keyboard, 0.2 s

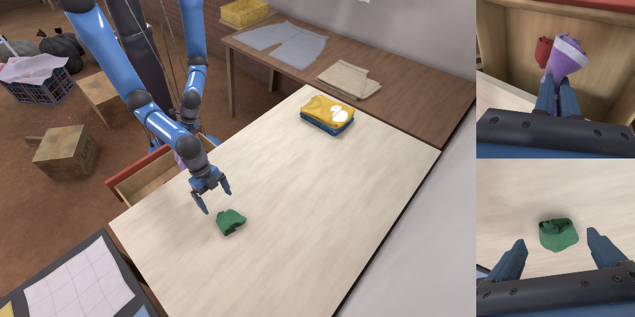R -88 731 395, 30 90 -32, 72 0 69, 94. L -257 786 694, -28 92 -28, 67 40 63, 11. Base. Camera 1566, -1 78 62, 100 2 0

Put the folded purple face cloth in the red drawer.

L> a9 f28 s9 i1 x5
